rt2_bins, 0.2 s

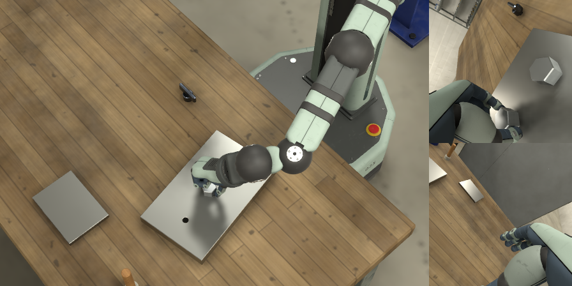R 456 -91 303, 0 0 -100, 100 0 0, 81, tips 13 -10 103, 18 89 104, 3 90 105, -11 90 102. L 653 271 41, 17 4 -98, -24 97 0, 15, tips 14 -19 104, 12 -58 105, 5 -37 53, -8 -36 47. Camera 1050 820 1353, -31 -41 -86, -76 65 -3

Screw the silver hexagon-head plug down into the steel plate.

0 128 128 128 128 128 128 0 128 128 128 128 128 128 128 128 128 128 128 128 128 127 127 127 130 164 202 127 130 128 128 126 128 128 128 128 128 128 128
